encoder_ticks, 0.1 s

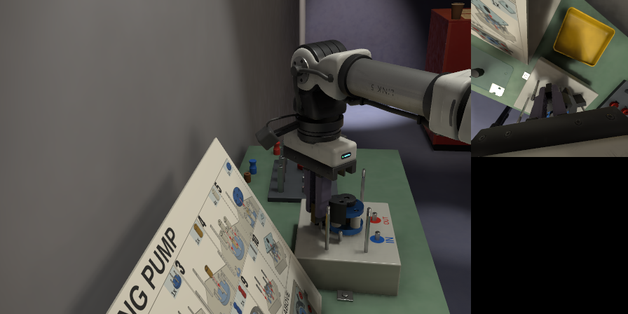R joints -69 103 83 118 75 90 -94, 655 60 974, 0 0 -100, 69 -72 0, 11. Torso joints 622. Base. Camera 645 715 1348, 19 -90 -40, -98 -18 -5
1261,3225,2992,3392,2897,3070,982,11,622,0,0,2048

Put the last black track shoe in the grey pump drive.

1262,3222,2998,3394,2903,3066,981,0,622,0,0,2048
